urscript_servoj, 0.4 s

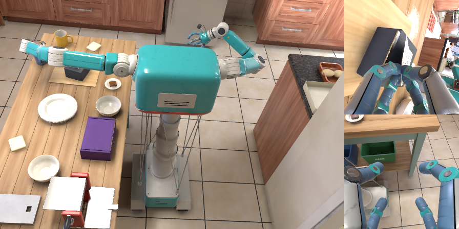R joints 41 53 -24 124 -87 71 -63, 391 -123 1100, 11 76 -65, 63 -55 -54, 69, tips 0 -42 123, 41 0 123, 0 41 123, -42 0 123. L joints -7 96 -25 53 -15 94 -76, 281 644 1026, 32 -75 -57, 80 -11 59, 0, tips 0 6 122, 7 0 123, 0 -7 122, -7 0 123. Torso joints 506. Base. Camera -1225 199 2329, 64 -11 -76, -4 -99 11
servoj([0.7137, 0.9268, -0.4235, 2.1727, -1.5102, 1.2345, -1.0932]) # right
rq_move(115) # right
set_thumb([0.000, -0.042, 0.123]) # right
set_index([0.041, 0.000, 0.123]) # right
set_middle([0.000, 0.041, 0.123]) # right
set_ring([-0.042, 0.000, 0.123]) # right
servoj([-0.1217, 1.6774, -0.4375, 0.9330, -0.2562, 1.6450, -1.3180]) # left
rq_move(255) # left
set_thumb([0.000, 0.006, 0.122]) # left
set_index([0.007, 0.000, 0.123]) # left
set_middle([0.000, -0.007, 0.122]) # left
set_ring([-0.007, 0.000, 0.123]) # left
set_torso([0.506])
set_base([0.000, 0.000, 0.0000])

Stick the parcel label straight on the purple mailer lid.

servoj([0.7144, 0.9262, -0.4242, 2.1715, -1.5103, 1.2348, -1.0932]) # right
servoj([-0.3387, 1.8106, -0.3574, 1.0490, 0.0167, 1.6819, -1.3631]) # left
set_thumb([0.000, 0.000, 0.118]) # left
set_index([-0.003, 0.000, 0.117]) # left
set_middle([0.000, 0.003, 0.117]) # left
set_ring([0.004, 0.000, 0.116]) # left
set_base([0.000, 0.000, -0.0002])
